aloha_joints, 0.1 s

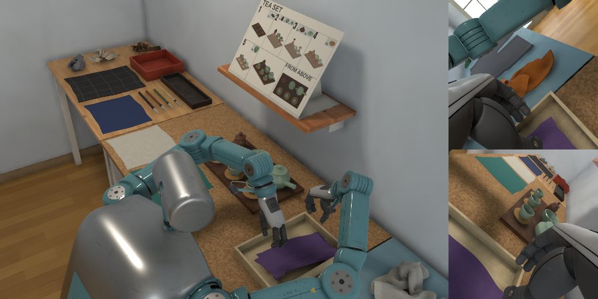R joints 118 31 -67 70 110 -87 -39, 646 -129 142, 0 0 -100, 12 99 0, 34, tips 15 22 124, 21 71 125, 4 72 125. L joints 126 9 -77 95 109 -67 -8, 462 -112 142, 0 0 -100, 12 99 1, 35, tips 15 -22 124, 21 -71 125, 4 -72 126. Torso joints 58. Base. Camera -188 -711 1098, 50 64 -59, 79 -61 1
[2.208, 0.152, -1.339, 1.652, 1.902, -1.175, -0.140, 0.36, 0.015, -0.022, 0.124, 0.021, -0.071, 0.125, 0.004, -0.072, 0.126, 2.057, 0.538, -1.167, 1.229, 1.912, -1.513, -0.686, 0.36, 0.015, 0.022, 0.124, 0.021, 0.071, 0.125, 0.004, 0.072, 0.125, 0.058, 0.000, 0.000, 0.000]

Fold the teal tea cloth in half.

[2.207, 0.154, -1.339, 1.653, 1.902, -1.174, -0.141, 0.36, 0.015, -0.022, 0.124, 0.021, -0.072, 0.126, 0.004, -0.072, 0.126, 2.057, 0.537, -1.167, 1.229, 1.911, -1.513, -0.686, 0.36, 0.015, 0.021, 0.124, 0.022, 0.072, 0.125, 0.004, 0.071, 0.125, 0.058, -0.009, 0.039, -0.003]
